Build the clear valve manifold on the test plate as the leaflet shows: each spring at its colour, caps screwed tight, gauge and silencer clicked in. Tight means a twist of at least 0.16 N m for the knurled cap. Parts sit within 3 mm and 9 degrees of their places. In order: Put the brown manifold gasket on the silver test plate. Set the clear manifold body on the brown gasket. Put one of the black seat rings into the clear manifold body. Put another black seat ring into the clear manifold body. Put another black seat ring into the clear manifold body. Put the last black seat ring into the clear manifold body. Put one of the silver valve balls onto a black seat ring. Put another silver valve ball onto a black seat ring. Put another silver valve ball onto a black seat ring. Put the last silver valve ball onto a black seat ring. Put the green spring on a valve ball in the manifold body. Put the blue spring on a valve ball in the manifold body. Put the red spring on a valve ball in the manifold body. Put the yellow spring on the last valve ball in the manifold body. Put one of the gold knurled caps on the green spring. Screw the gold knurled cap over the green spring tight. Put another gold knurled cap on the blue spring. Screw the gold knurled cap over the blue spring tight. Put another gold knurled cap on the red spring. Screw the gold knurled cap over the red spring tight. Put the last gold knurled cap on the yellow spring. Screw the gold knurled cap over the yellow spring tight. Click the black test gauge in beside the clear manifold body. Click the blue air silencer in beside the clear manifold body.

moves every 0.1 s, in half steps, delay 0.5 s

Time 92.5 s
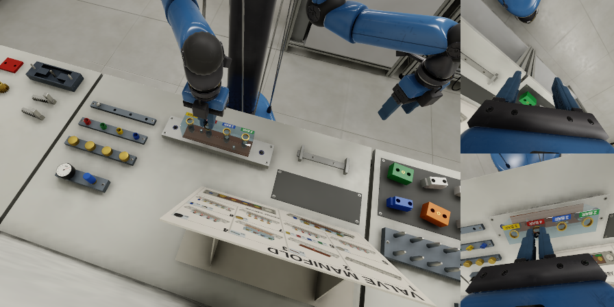C564 R491649343500600500596500471013e468605418 L616645354500600500595500531064e566610411

R500500500500500500510
hold
hold
hold
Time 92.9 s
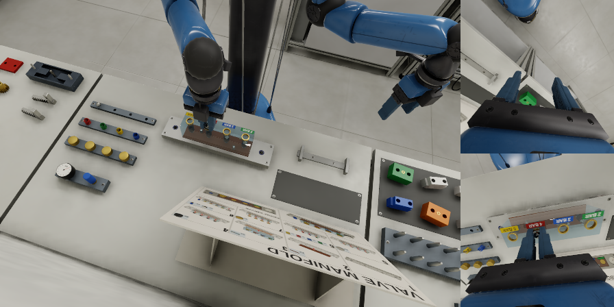C564 R491651343500600500596500471013e468605418 L616645354500600500595500531064e566610411

hold
hold
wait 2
R494488502
R485476507
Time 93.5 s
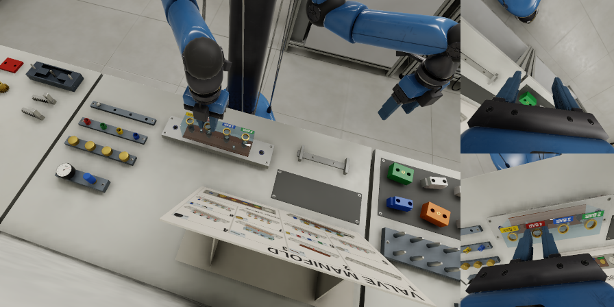C564 R491651343500600500596500471023e468605418 L616645354500600500595500531064e566610411

R460480514
R435494521
R416504527
R407510530500500500506
R403512531
